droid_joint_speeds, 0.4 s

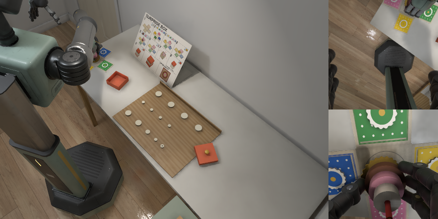R joints 82 -18 -127 33 -63 26 -15, 598 58 42, -6 2 -100, -96 27 6, 52, tips 0 -33 145, 23 29 146, 0 37 147, -23 30 146. L joints 131 39 -107 118 -84 32 -105, 449 185 396, 0 0 -100, 0 -100 0, 126, tips 0 76 145, 23 -74 147, 0 -74 147, -23 -74 147. Torso joints 806. Base. Camera -494 -779 1252, 55 17 -82, 31 -95 1

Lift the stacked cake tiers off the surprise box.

[0.13, 0.16, 0.22, 0.37, -0.08, -0.20, 0.11, 0.70, 0.000, 0.000, 0.000, 0.000, 0.000, 0.000, 0.000, 0.000, 0.000, 0.000, 0.000, 0.000, 0.00, 0.00, 0.00, 0.00, 0.00, 0.00, 0.00, 0.00, 0.000, 0.000, 0.000, 0.000, 0.000, 0.000, 0.000, 0.000, 0.000, 0.000, 0.000, 0.000, 0.000, 0.000, 0.000, 0.000]
